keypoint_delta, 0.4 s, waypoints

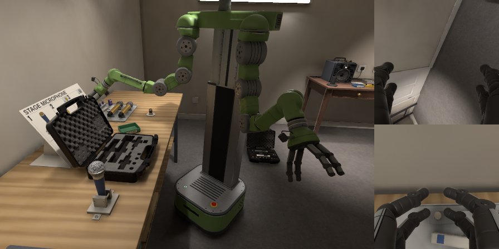R -638 487 1359, -73 68 5, 7 0 100, 21, tips 18 -19 147, 18 18 146, -18 18 146, -18 -18 146. L 401 416 518, 13 70 -71, -30 71 64, 126, tips 18 74 147, 18 -74 147, -18 -74 147, -18 74 147. Base. Camera 590, 1 44 90, 100 -3 0

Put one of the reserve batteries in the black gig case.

R500539501499499505499499496t500501499i500500500m500500500r500500500 L500500500499500500499500500 B500500500
